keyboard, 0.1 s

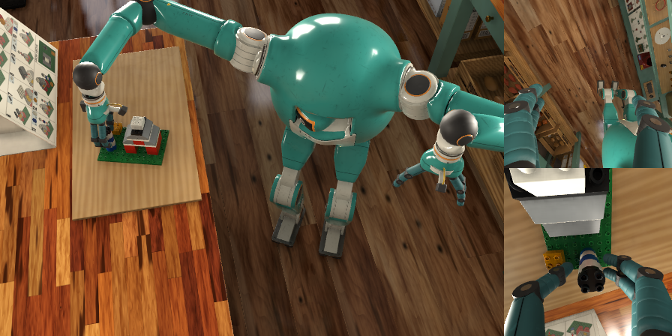R -438 1283 988, 0 100 -4, -12 -4 -99, 43, tips 0 -31 146, 12 30 146, -12 30 146. L 401 1125 696, 0 100 -1, -96 0 29, 126, tips 0 75 145, 12 -74 147, -12 -74 147. Base. Camera 2158, -1 83 56, 100 1 0

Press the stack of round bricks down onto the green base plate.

R> r6
